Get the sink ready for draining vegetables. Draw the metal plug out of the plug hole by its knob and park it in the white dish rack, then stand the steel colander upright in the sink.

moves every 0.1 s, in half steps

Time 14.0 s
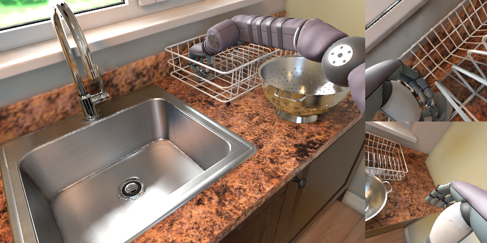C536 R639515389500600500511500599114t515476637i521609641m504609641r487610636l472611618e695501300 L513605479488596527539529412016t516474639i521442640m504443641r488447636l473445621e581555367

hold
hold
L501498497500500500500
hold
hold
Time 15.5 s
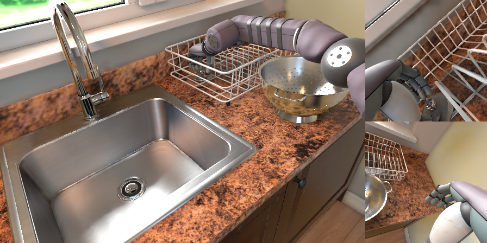C536 R639515389500600500511500599114t515476637i521609641m504609641r487610636l472611618e695501300 L513605479488596526539529412032t515481639i521435641m504434641r488434636l473432621e581556368

Lt500506501
hold
hold
L504482495
L507462496499498498500
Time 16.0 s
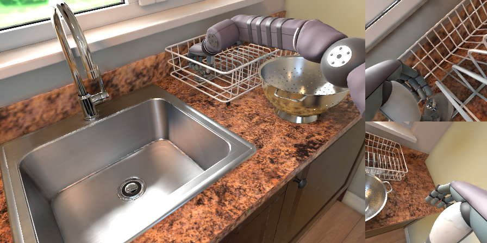C536 R639515389500600500511500599114t515476637i521609641m504609641r487610636l472611618e695501300 L513604479488596526539528412036t515485640i521435641m504434641r488434636l473431621e581556368

L517426486497492495500
L532398476493486490500t500499500i500498500m500499500r500499500l500498500e522472493
L548386461489478483500t500497499e535460491
L558388447486470478500i500499500
L561400433483466475500t500498500
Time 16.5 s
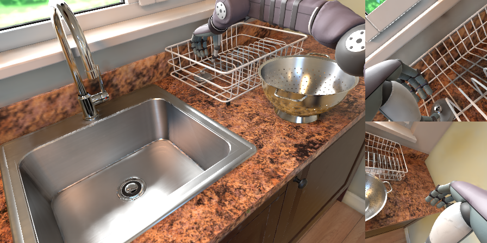C536 R639515389500600500511500599114t515476637i521609641m504609641r487610636l472611618e695501300 L520586473495598519551519416036t515483639i521433641m504433641r488433636l473430621e586549366

L559416423482464473500
L556430410481462472500
L553442405480462470500
L551452399480462470500
L548460399479462471500
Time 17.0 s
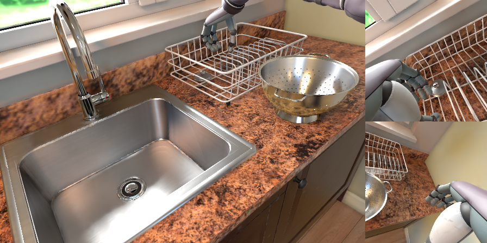C536 R639515389500600500511500599114t515476637i521609641m504609641r487610636l472611618e695501300 L532574456511599508572498431035t515483640i521433641m504433641r488433636l473430621e596537360

L545468398479462471500
L543474402479462471500
L541482406480462470500
L537486411481464472500e522476478
L535492415480464473500
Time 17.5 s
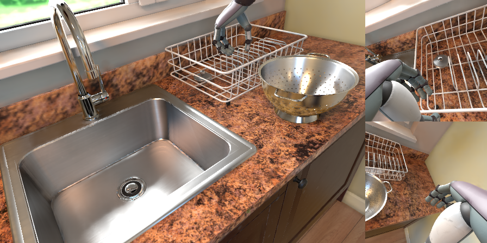C536 R639515389500600500511500599114t515476637i521609641m504609641r487610636l472611618e695501300 L540569437529596501585475453035t515483640i521433641m504433641r488433636l473430621e603528354

L534498420479464471500
L531502427480464470500
L528506429480462470500
L525510433480462470500
L526514435481464472500
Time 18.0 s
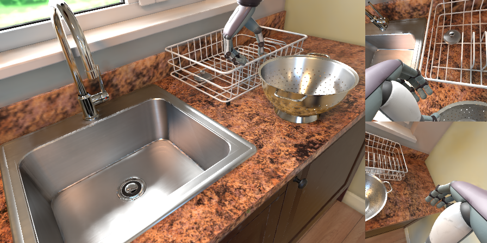C536 R639515389500600500511500599114t515476637i521609641m504609641r487610636l472611618e695501301 L546570425545589499587456477035t515483640i521433641m504433641r488433636l473430621e604525351

L524514441482466473500
L520514446483470475500
L516510458485476481500
L511506469488482486500
L508504480
